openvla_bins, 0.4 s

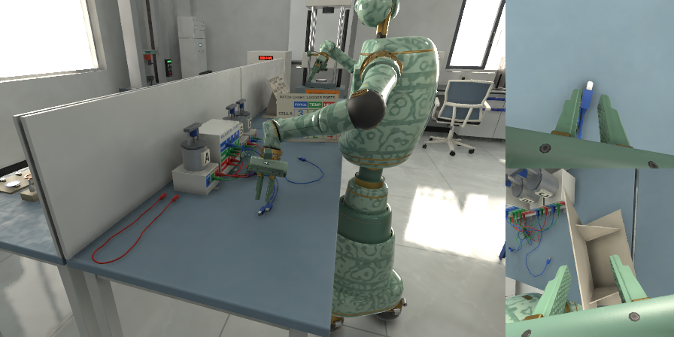R 331 -518 1657, -51 86 -9, 0 10 99, 50. L 31 89 907, -18 98 2, -91 -18 37, 22. Base. Camera 499, 1 -92 -40

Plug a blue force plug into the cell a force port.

128 128 128 128 128 128 116 132 147 127 128 132 130 52 128 128 128
